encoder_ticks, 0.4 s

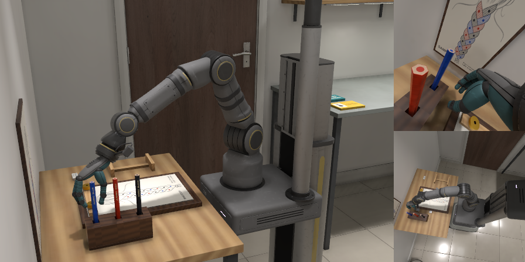R joints -24 19 -12 100 19 23 4, 559 152 89, 0 26 -97, 100 -1 -1, 28, tips 12 19 105, 18 59 105, 3 60 106. Torso joints 429. Base. Camera 639 1172 613, -32 -89 -32, -94 34 -1
1779,2263,1907,3188,2263,2311,2094,28,12,19,105,18,59,105,3,60,106,429,0,0,2048

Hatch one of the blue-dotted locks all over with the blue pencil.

1707,2291,1880,3162,2218,2306,2181,27,13,20,105,17,58,105,3,58,106,429,0,0,2048
